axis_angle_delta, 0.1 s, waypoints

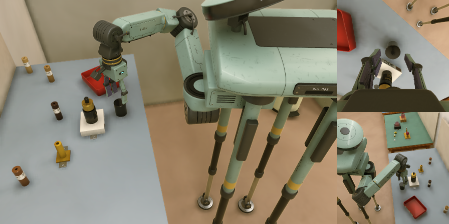R 528 -56 95, 0 0 -100, -75 67 0, 61. Base. Camera 318 709 767, 2 -71 -70, -100 -3 0

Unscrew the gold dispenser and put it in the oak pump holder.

position: -0.1 0.0 1.8; rotation: -0.02 0.01 -1.00 5.0
base: 0.0 0.0 0.0
